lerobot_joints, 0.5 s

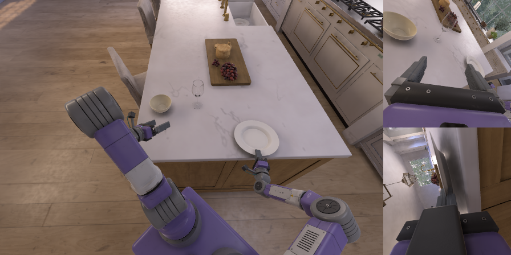R joints 11 82 14 98 149 58 -121, 578 55 957, 80 55 -23, -19 -13 -97, 5. L joints 79 13 -7 134 92 65 43, 259 490 1147, 91 5 -41, 24 -87 44, 94. Torso joints 390. Camera 22 49 1817, 41 38 -83, 69 -73 0
{"right_j1.pos": 11.2, "right_j2.pos": 82.3, "right_j3.pos": 14.3, "right_j4.pos": 97.6, "right_j5.pos": 148.5, "right_j6.pos": 57.7, "right_j7.pos": -120.9, "right_grip.pos": 5, "left_j1.pos": 78.8, "left_j2.pos": 13.0, "left_j3.pos": -7.0, "left_j4.pos": 134.0, "left_j5.pos": 91.6, "left_j6.pos": 64.9, "left_j7.pos": 42.9, "left_grip.pos": 100, "t1.pos": 389.9}

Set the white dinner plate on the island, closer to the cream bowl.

{"right_j1.pos": 11.6, "right_j2.pos": 79.7, "right_j3.pos": 15.3, "right_j4.pos": 100.6, "right_j5.pos": 146.9, "right_j6.pos": 61.5, "right_j7.pos": -120.8, "right_grip.pos": 0, "left_j1.pos": 78.8, "left_j2.pos": 13.0, "left_j3.pos": -7.1, "left_j4.pos": 134.0, "left_j5.pos": 91.6, "left_j6.pos": 65.0, "left_j7.pos": 42.9, "left_grip.pos": 100, "t1.pos": 390.1}
